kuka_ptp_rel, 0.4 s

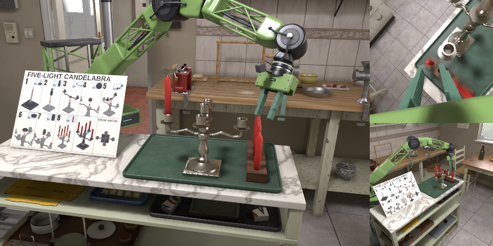R joints -13 48 61 -29 78 -73, 1038 107 197, 2 -48 -88, -100 -6 0, 34. Torso joints 572. Base. Camera 1585 -669 511, -71 61 -34, 65 76 1

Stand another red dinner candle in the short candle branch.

PTP_REL {A1 -0.18, A2 1.55, A3 -1.88, A4 -0.01, A5 0.83, A6 1.19}
